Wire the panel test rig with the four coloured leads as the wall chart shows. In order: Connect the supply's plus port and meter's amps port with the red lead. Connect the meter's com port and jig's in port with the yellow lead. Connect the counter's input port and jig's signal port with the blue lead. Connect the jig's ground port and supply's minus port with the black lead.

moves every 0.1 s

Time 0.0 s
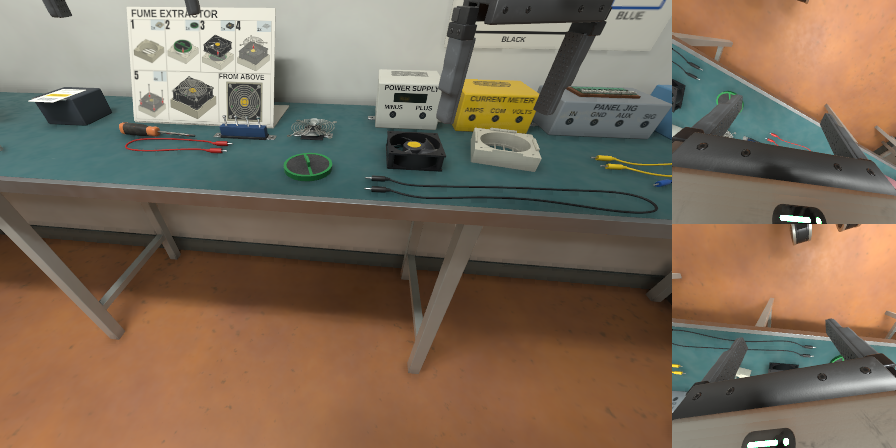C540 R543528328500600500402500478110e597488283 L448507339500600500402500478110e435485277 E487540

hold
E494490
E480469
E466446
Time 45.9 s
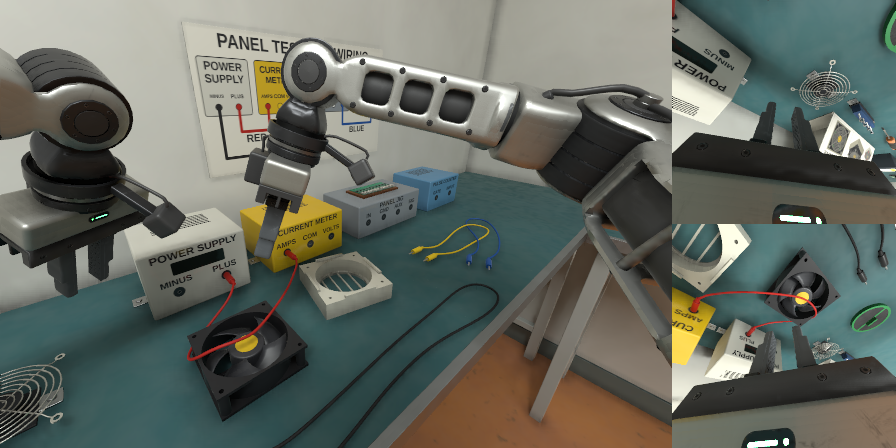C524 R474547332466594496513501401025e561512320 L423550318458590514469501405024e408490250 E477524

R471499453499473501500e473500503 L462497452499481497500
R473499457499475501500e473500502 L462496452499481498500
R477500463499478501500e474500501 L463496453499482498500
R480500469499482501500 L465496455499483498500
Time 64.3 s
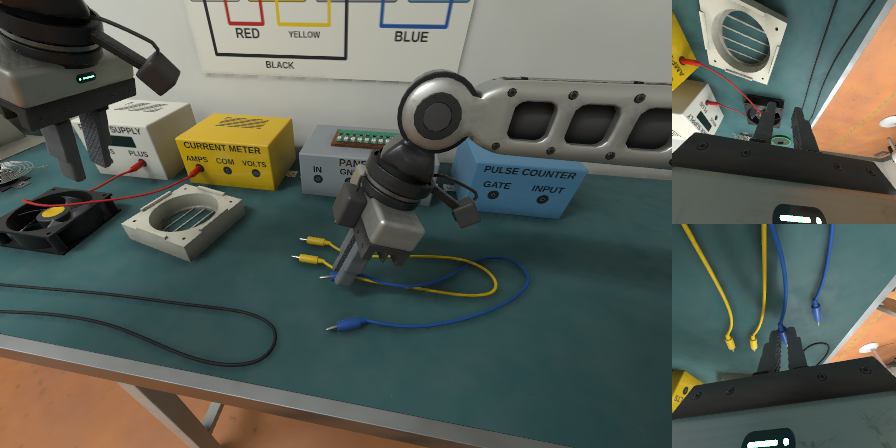C539 R501571312463593496509500400011e589519290 L428540325464593509474500403024e393491273 E506539

R504498524500518500500e501493498
R504502522500517501500
R503506518501515500500
R502510514501512500500
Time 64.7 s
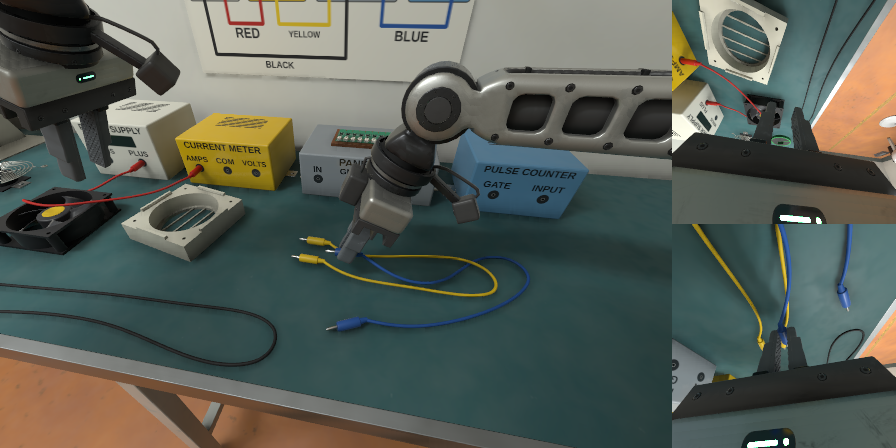C539 R503571321463593505486500401011e589518290 L428540325464593509474500403024e393491273 E506539

R501512509500509500500
R501513504500505500500
R500513501
R500510500
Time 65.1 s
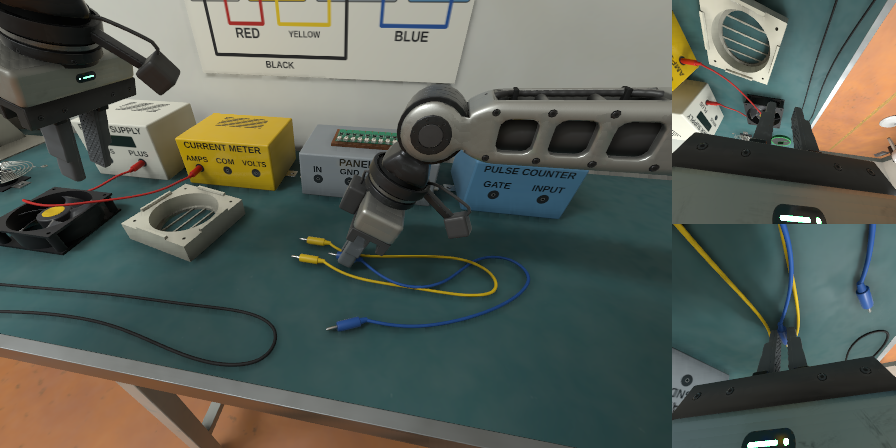C539 R503577324464593510475500403011e589520290 L428540325464593509474500403024e393491273 E506539

R500506500500500500510
R500503500500500500506
hold
R500500500
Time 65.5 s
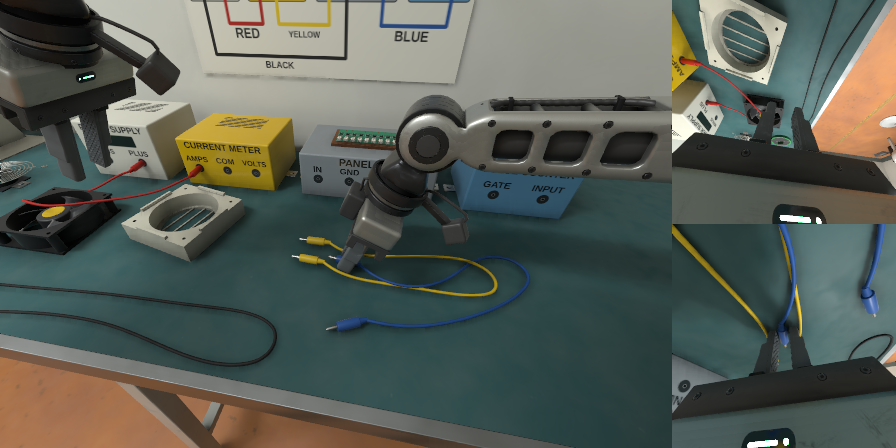C539 R503579324464593510475500403017e589521291 L428540325464593509474500403024e393491273 E506539

hold
hold
R500496500
R500490500500500500507
R500481500
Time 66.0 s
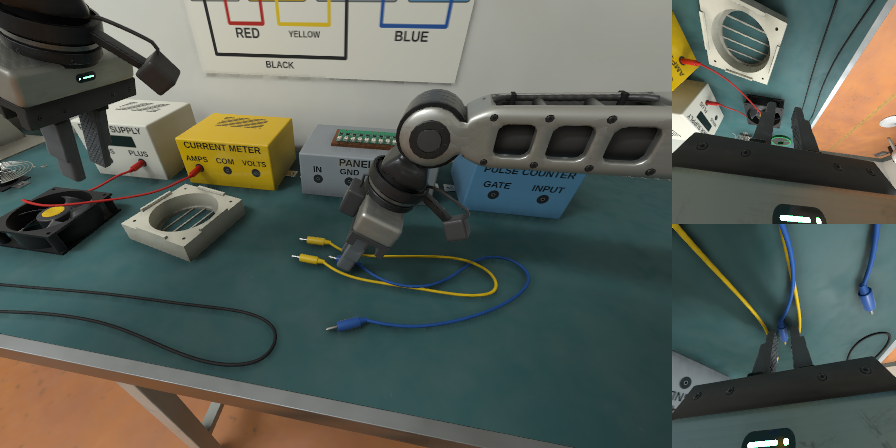C539 R503576324464593510475500403024e589520290 L428540325464593509474500403024e393491272 E506539

R499474501500499500500e498486498
R494469506e491485501
R488469511500499500500e484486504
R484477516499498500500
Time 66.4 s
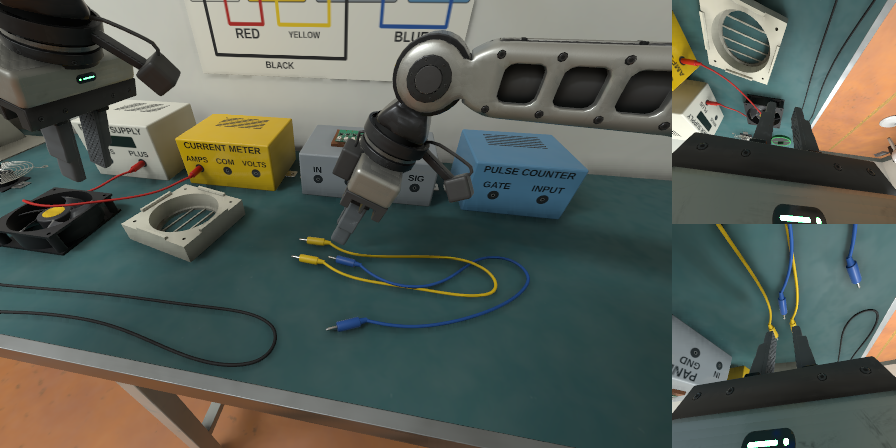C539 R501565326464593509476500403024e585514291 L428540325464593510474500403024e393491273 E506539

R481486519
R483495517500499500500
R486498513
R491499509
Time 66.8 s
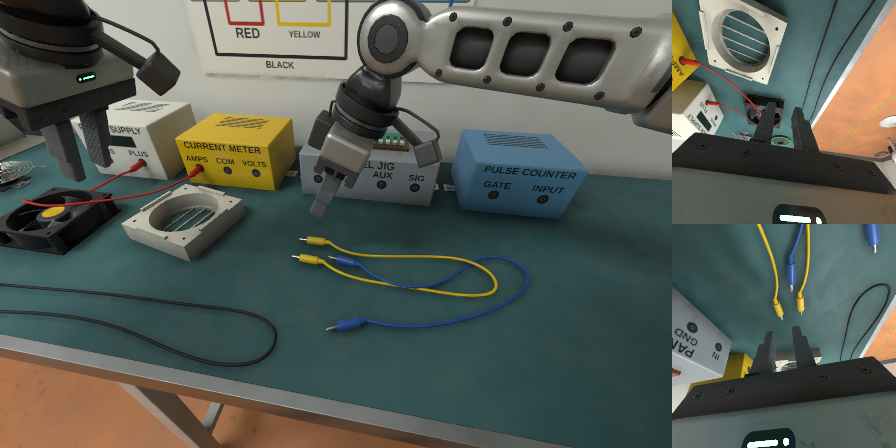C539 R493560334464593508478499402024e576514294 L428540325464593509474500403024e393491273 E506539

R495500506
R497500503
hold
hold
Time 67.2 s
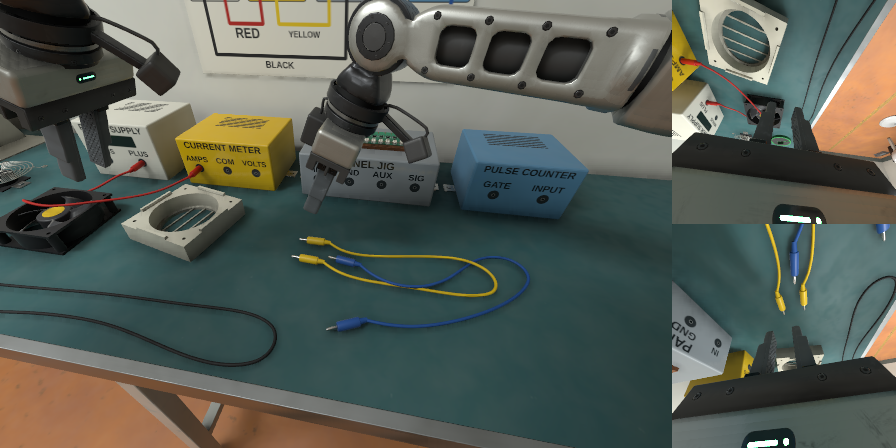C539 R492560336464593508478500402024e574514295 L428540325464593509474500403024e393491273 E506539

hold
R501505500500499500500
R500511500
R500520500500498500500
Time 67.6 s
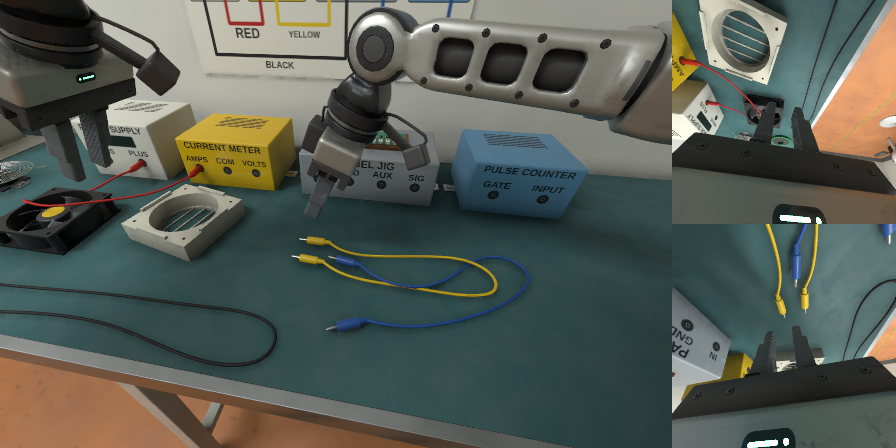C539 R492563336464593507479500402024e574515295 L428540325464593509474500403024e393491272 E506539

R500527500500497500500e502511502
R500527500
R500524500500498500500
R500520500
